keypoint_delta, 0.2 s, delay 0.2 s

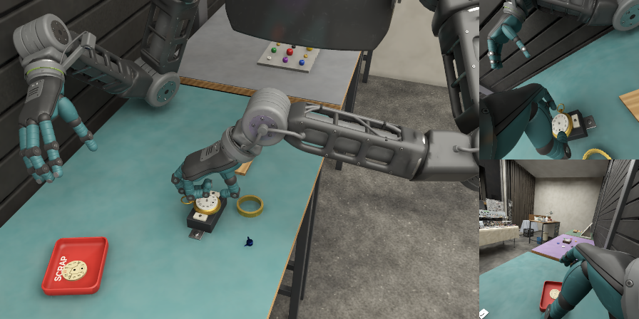R -272 494 614, 41 84 -35, -22 -28 -93, 96, tips 15 -12 123, 21 106 124, 4 106 125, -13 107 122. L -60 617 648, 0 100 0, 100 0 -8, 30, tips 16 -16 107, 16 -78 108, 7 -44 73, -10 -40 66. Base. Camera 660, 0 63 78, 100 0 0

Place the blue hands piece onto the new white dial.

R500500500t500500500 L503495497495500500504499500t501495499i500506500m500500501r500500500 B500500500
